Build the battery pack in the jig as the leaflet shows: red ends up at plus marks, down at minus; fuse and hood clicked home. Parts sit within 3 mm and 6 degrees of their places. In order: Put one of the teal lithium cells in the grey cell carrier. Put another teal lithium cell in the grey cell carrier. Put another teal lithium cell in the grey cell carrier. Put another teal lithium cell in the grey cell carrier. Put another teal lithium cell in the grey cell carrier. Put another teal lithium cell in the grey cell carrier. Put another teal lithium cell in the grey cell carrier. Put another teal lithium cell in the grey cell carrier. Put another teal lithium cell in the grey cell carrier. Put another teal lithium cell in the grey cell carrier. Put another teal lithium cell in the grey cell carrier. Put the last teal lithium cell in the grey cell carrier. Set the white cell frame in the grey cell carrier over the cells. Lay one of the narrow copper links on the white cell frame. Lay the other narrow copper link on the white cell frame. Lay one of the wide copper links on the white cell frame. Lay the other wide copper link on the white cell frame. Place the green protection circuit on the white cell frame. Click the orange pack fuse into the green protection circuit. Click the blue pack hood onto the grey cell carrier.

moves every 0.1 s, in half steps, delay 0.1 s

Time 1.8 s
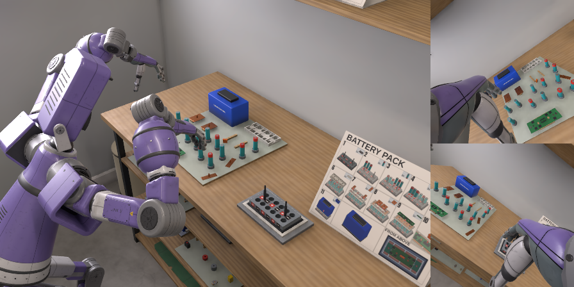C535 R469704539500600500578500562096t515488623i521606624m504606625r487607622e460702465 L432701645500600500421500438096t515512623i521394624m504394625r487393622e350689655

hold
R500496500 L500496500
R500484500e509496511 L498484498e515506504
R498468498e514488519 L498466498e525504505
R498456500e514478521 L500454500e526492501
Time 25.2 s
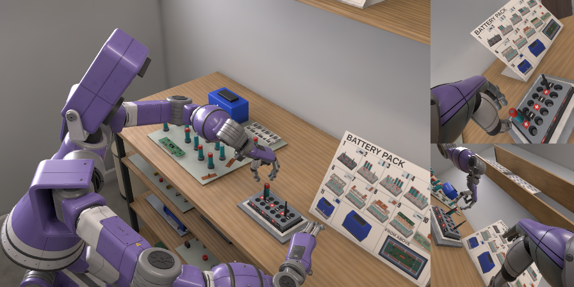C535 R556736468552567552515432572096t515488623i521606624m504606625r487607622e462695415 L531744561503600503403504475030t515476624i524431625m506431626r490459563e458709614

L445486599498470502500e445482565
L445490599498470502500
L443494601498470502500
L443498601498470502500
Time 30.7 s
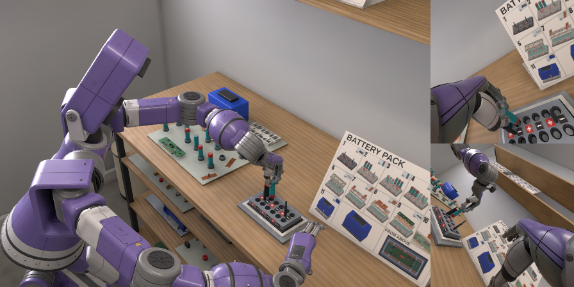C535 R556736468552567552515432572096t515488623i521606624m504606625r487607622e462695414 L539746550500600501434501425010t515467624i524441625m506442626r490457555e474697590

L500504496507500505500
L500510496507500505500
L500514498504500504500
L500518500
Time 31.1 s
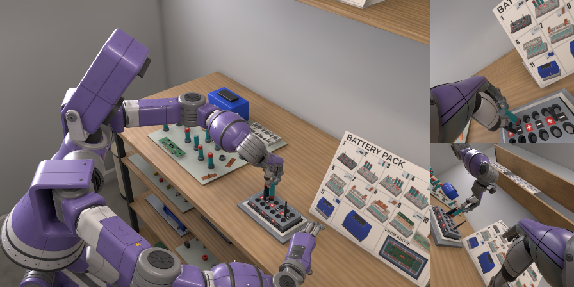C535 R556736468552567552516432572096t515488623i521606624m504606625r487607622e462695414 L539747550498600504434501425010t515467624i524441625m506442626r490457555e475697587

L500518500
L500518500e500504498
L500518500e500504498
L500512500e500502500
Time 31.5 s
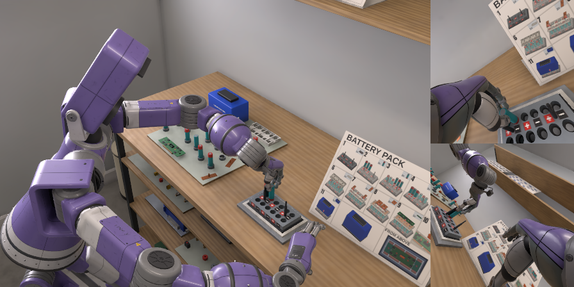C535 R556736468552567552515432572096t515488623i521606624m504606625r487607622e462695414 L539751550497600505434502425010t515467624i524441625m506442626r490457555e475698587

hold
L500500500
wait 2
L500502500t500493498i499503499m500504498
L500504500t500501500i500501500m500501500
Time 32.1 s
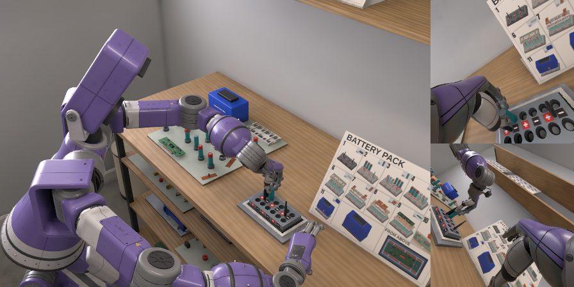C535 R556736468552567552515432572096t515488623i521606624m504606625r487607622e462695414 L539752550497600505434502425010t515467624i524441625m506442626r490457555e475699586

Li500499500m500499500
Lt500501500i500498500m500498500
Lt500501500i500497500m500497500
L500498500t500502500i500497500m500497500
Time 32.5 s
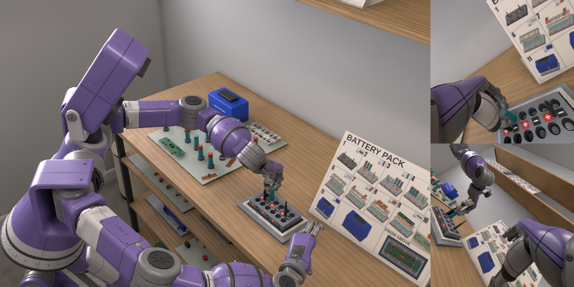C535 R556736468552567552515432572096t515488623i521606624m504606625r487607622e462695414 L539753550497600505434502425015t515469624i524439625m506439626r490457555e475699586

L500488500t500508500i500492500m500491500r500501504
L500472502t500506500m500492499r500501505
L498454516r500501505
L496442537m500499500r500501505
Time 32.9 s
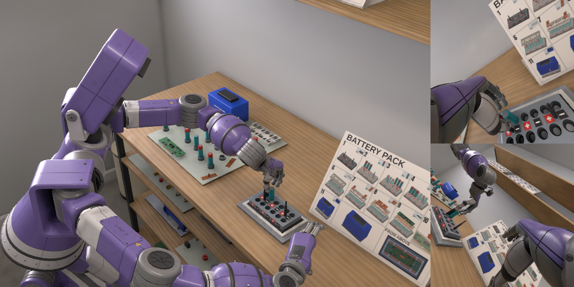C535 R556736468552567552515432572096t515488623i521606624m504606625r487607622e462695414 L539747551497600505434502425029t515475624i524431625m506431625r490458560e474696588

L494448569498504500500r500501505
L490464592498508500500r500501504e467476584
L490476610498510498500e456482594
L490488610498510498500e452490588
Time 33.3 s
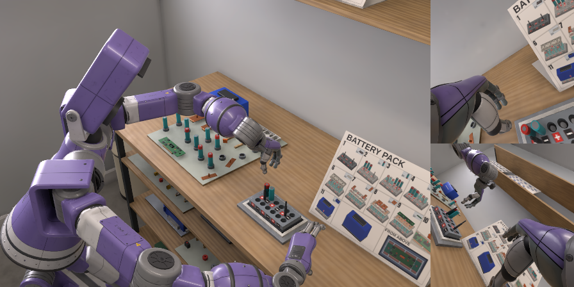C535 R556736468552567552515432572096t515488623i521606624m504606625r487607622e462695415 L537739568498600504430501428030t515476624i524431625m506431626r490460566e468692603

L488496612498508500500e447496582
L488500612498508500500e442500577
L490500612498510498500e440500571
L488506612498510498500e437502565
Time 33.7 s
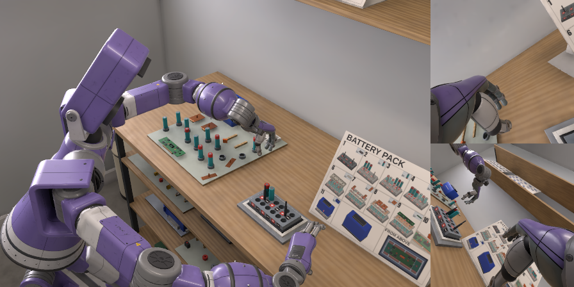C535 R556736468552567552515432572096t515488623i521606624m504606625r487607622e462695414 L535738588499600502427501432030t515476624i524431625m506431626r490460566e459691616

L488510612498510500500e438502557
L491510614498508500500e439502549
L490516610498508498500e446506540
L490520608498508498500e448506536
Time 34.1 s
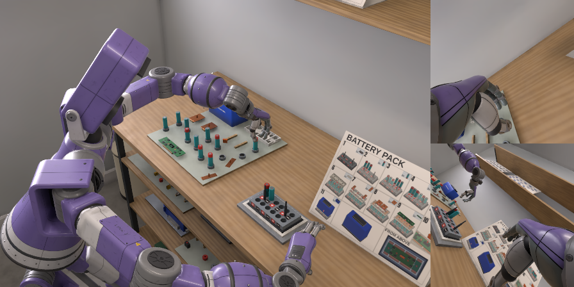C535 R556736468552567552515432572096t515488623i521606624m504606625r487607622e462695415 L533740611499600501422500437030t515476624i524431625m506431626r490460566e447692628

L490530594
L492536575500504500500
L497536543
L498530518
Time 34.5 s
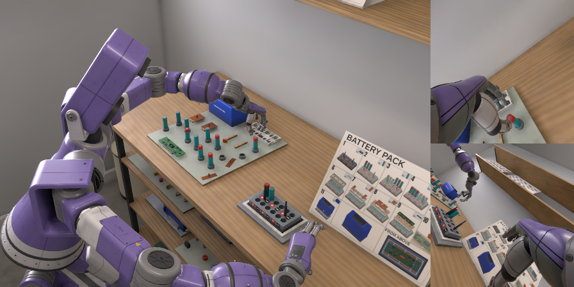C535 R556736468552567552515432572096t515488623i521606624m504606625r487607622e462695414 L531747630500600500419500441030t515476624i524431625m506431626r490460566e438694634

L500518502
hold
L500502498
hold
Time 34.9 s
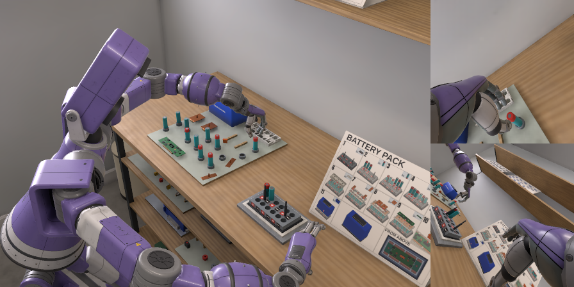C535 R556736468552567552515432572096t515488623i521606624m504606625r487607622e462695414 L531750630500600500420500441030t515476624i524431625m506431626r490460566e438695634

L500504498t500497500i499503500m500504500
L502518498t500495500i499505500m500506500
L504534496500500498500t500495500i500505500m500506500
L502532496t500495500i500505500m500506500
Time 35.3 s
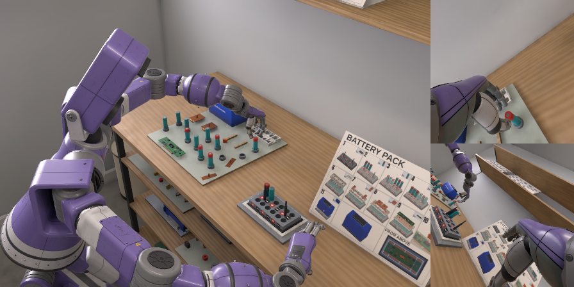C535 R556736468552567552515432572096t515488623i521606624m504606625r487607622e462695414 L531753630500600500419500441021t515471624i524435625m506436626r490460566e438697634

L500518498t500496500i500505500m500506500
L500506500t500495500i500505500m500506500
Lt500500499i500505500m500501499
Li500505500
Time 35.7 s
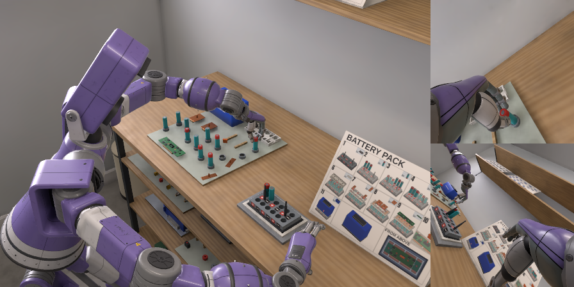C535 R556736468552567552515432572096t515488623i521606624m504606625r487607622e462695414 L531756629501600500420501441013t515469625i524441626m507441626r490460566e438697633

Lt500497499i500501500m500503499
Lt501491499i499502499m500505499r500500499
L500498500t501487497i499503498m500506498r500500497
L500482500
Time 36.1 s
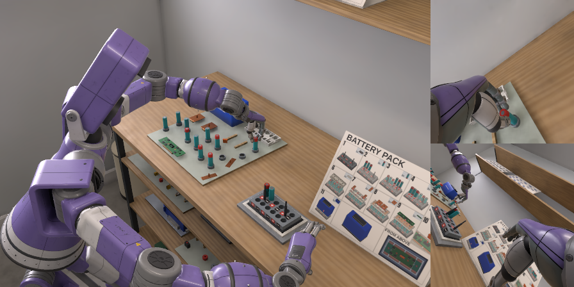C535 R556736468552567552515432572096t515488623i521606624m504606625r487607622e462695414 L531756629501600500420501441012t515468625i524442626m507441626r490460564e438697633

L500462496i499504498m499506497r500500497
L503444473i499505498m499507497r500500497
L508438443e521476490
L513440416r500500497e532474482
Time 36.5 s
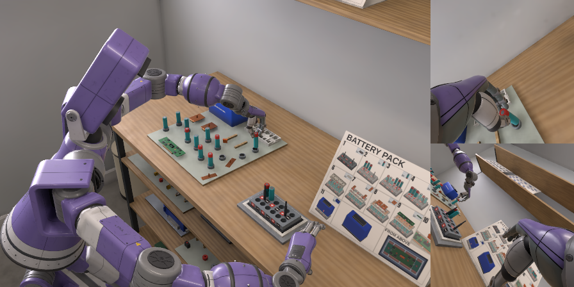C535 R556736468552567552515432572096t515488623i521606624m504606625r487607622e462695414 L532748626501600500420501441011t515467624i524442625m506441626r490460561e438696634

L513446404t500489497m500507497
L512454396r500499497
L514456396t501487496i499506498m499508496
L514460392r500499498
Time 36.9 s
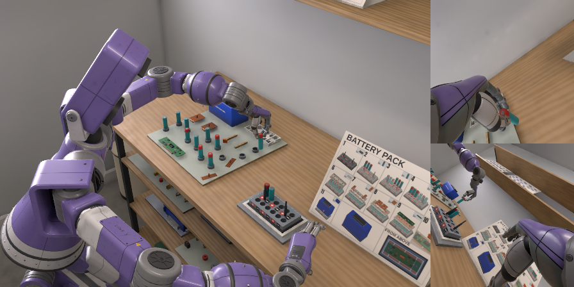C535 R556736468552567552515432572096t515488623i521606624m504606625r487607622e462695414 L535736603501600500420501441011t515467624i524442625m506442625r490459557e449691627

L514464394r500499499e555480450
L514466394m500508497r500499499e556478443
L514468394e554480440
L514474392e553486434
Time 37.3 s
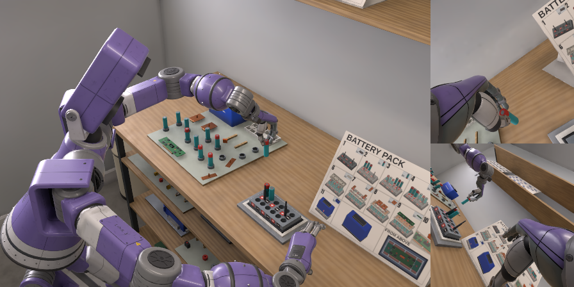C535 R556737468552567552516432572096t515488623i521606624m504606625r487607622e462695415 L538729581501600500420501441011t515467624i524442625m506442626r490458556e460687616

L514480392e550488428
L514492390e548492422
L514508392e545500418
L515534398e539514419
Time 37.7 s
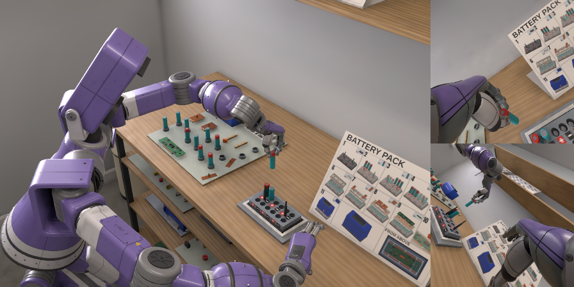C535 R556736468552567552515432572096t515488623i521606624m504606625r487607622e462695415 L541727558500600500420500441011t515467624i524442625m506442626r490458556e470685600

L512558414e529528432
L508570445e517534454
L503580470e507540475
L501560490
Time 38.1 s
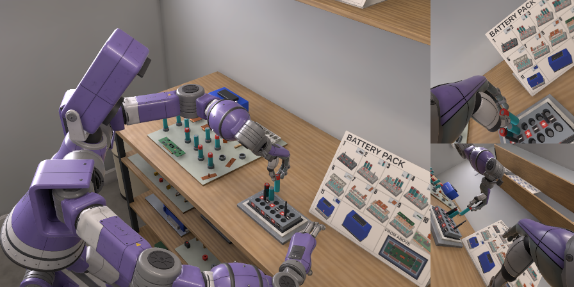C535 R556736468552567552516432572096t515488623i521606624m504606625r487607622e462695414 L543738546500600500420500440011t516467624i524442625m506442626r490458556e474690590

L500542498
L500520500
hold
hold
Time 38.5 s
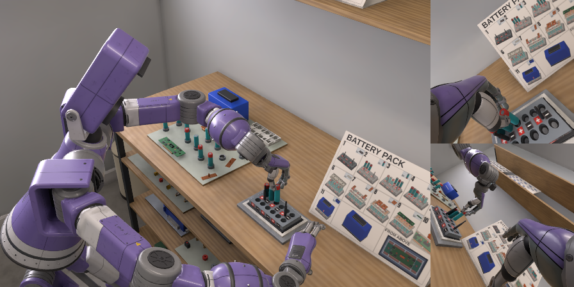C535 R556736468552567552515432572096t515488623i521606624m504606625r487607622e462695415 L543746545501600500420500441011t516467624i524442625m506442626r490458556e474695589

hold
L500504498502500502500
L500508498504500504500t500487497m500509496r500499500
L500514498504500504500
L500516500
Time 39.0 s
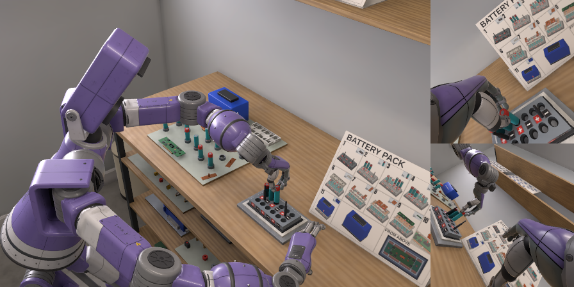C535 R556736468552567552515432572096t515488623i521606624m504606625r487607622e462695415 L543747545499600502420500441011t515468625i524442625m507442626r490457556e474696587

L500518500
L500516500
L500520500
L500524500t500486495i499503499
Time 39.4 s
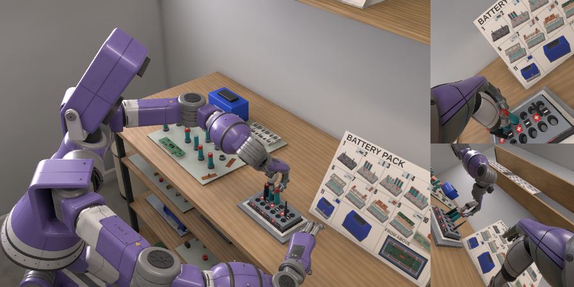C535 R556736468552567552515432572096t515488623i521606624m504606625r487607622e462695415 L543749545499600502420501441011t515468625i524443625m507442625r490457556e474697587

L500520500
hold
hold
hold
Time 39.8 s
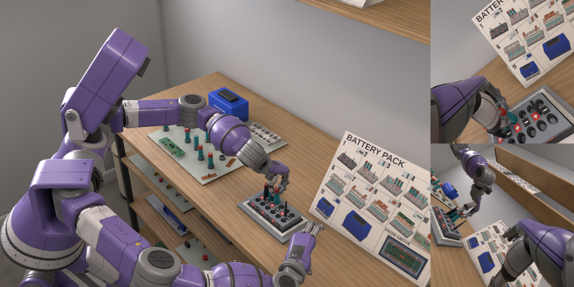C535 R556736468552567552515432572096t515488623i521606624m504606625r487607622e462695415 L543751545499600503420501440011t515468624i523443625m507442625r490457556e474698587

L500506500
L500504500
L500500500
L500496500
L500484500
L500472500
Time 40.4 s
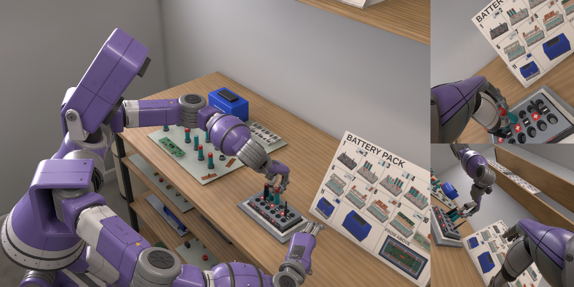C535 R556736468552567552516432572096t515488623i521606624m504606625r487607622e462695415 L543750545499600502420500441011t515468624i523443625m507442625r490457556e474697587

L500472500
L500480500
L500490500
hold
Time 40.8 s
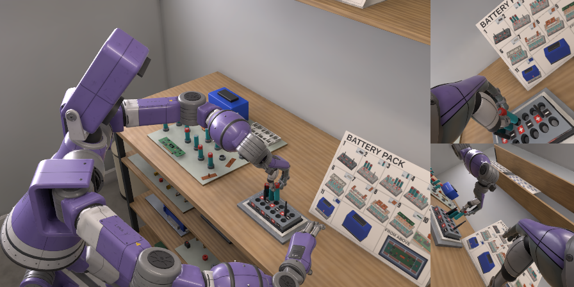C535 R556736468552567552515432572096t515488623i521606624m504606625r487607622e462695415 L543746545499600502420500441011t515468624i523443625m507442625r490457556e475695587

L500500500t500486496m499510495
hold
L502500500500500502500
L502504500503500506500
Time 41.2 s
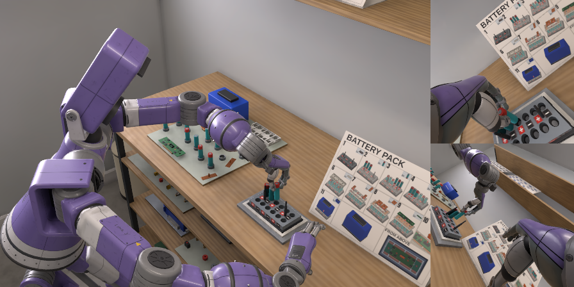C535 R556736468552567552515432572096t515488623i521606624m504606625r487607622e462695415 L543746545498600502420500441011t515468624i523443625m507442625r490457556e475695587

L504508498505500508500
L502514498505500506500
L500516500e503500492
L500518500
